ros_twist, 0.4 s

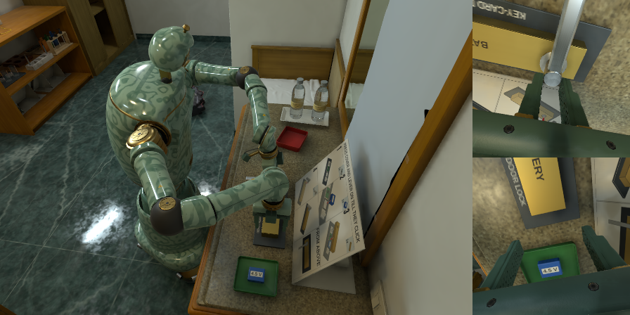R 513 -370 113, 0 -1 -100, 100 -6 0, 76. L 529 -141 96, 24 -2 -97, 7 100 0, 22. Base. Camera 484 -907 930, -10 72 -69, 99 10 -3

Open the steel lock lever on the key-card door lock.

right_twist: {linear: {x: 0.000, y: 0.000, z: 0.000}, angular: {x: 0.00, y: 0.00, z: 0.00}}
right_gripper: {position: 0.076}
left_twist: {linear: {x: -0.002, y: 0.001, z: -0.005}, angular: {x: 0.00, y: -0.01, z: 0.00}}
left_gripper: {position: 0.048}
cmd_vel: {linear: {x: 0.000, y: 0.000}, angular: {z: 0.000}}
